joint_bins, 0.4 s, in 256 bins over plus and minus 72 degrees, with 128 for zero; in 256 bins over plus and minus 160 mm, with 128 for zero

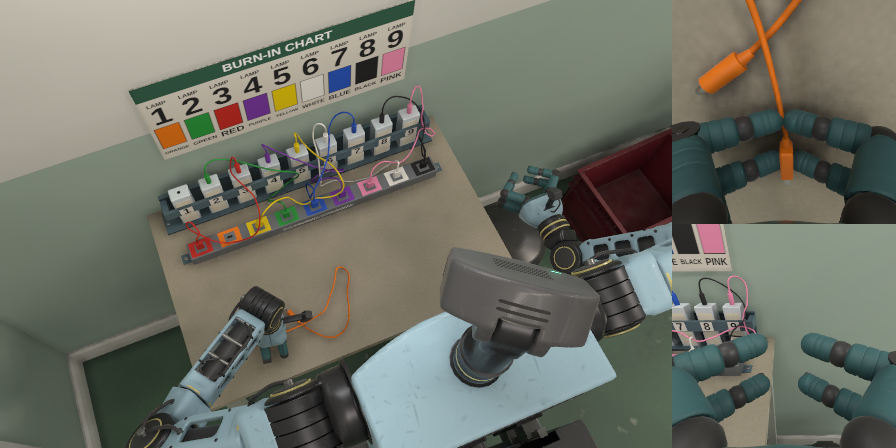R joints 16 91 -80 125 109 65 51, 419 -362 978, 100 0 -9, 0 -100 0, 22, tips 19 -19 109, 19 20 109, -19 19 109, -19 -19 109. L joints 15 59 -55 117 45 -76 42, 323 242 794, 0 0 -100, -98 18 0, 0, tips 19 7 109, 19 -8 108, -19 -8 108, -19 13 108. Torso joints 771. Base. Camera -37 220 2125, 39 -14 -91, -37 -93 -1

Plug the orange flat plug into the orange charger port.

128 128 128 128 128 128 128 51 128 128 128 128 128 128 128 128 128 128 128 128 128 128 128 128 128 128 128 0 128 132 129 128 125 130 128 125 130 128 130 129 128 128 128 128
